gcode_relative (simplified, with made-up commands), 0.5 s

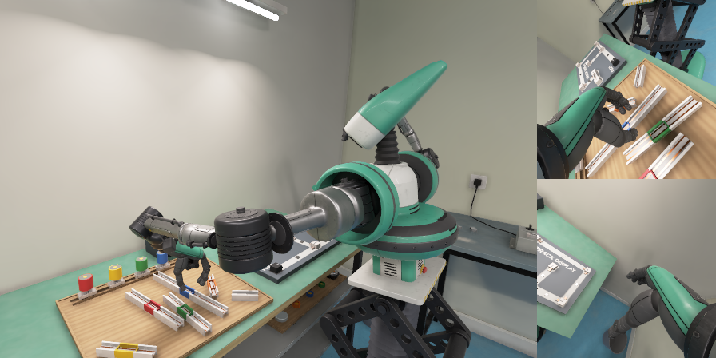R 328 -400 1267, 0 1 -100, 100 0 0, 96, tips 15 -12 123, 21 106 124, 4 106 125, -13 107 122, -28 104 102. L 391 424 895, 0 -1 -100, 19 98 -1, 36, tips 15 -21 125, 23 -73 126, 7 -72 125, -10 -40 66, -22 -39 60. Base. Camera -231 833 1351, 64 -74 -21, -75 -66 3

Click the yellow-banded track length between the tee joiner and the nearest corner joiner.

T2 G91 G1 X-27.1 Y109.8 Z0.1 A0.0 B-0.1 C26.0 S36.3
